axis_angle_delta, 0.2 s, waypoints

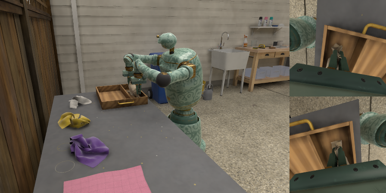R 479 -124 76, 0 1 -100, -100 -1 0, 5. L 476 125 76, 0 0 -100, 100 -1 0, 7. Base. Camera 907 1534 563, -30 -89 -33, -95 32 0

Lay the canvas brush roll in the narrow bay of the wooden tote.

right position: 0.9 -0.1 -0.8; rotation: 0.17 -0.98 -0.11 0.1; gripper: 0.4
left position: 0.9 0.0 -0.8; rotation: -0.15 -0.99 0.07 0.2; gripper: 0.6
base: 0.0 0.0 0.0
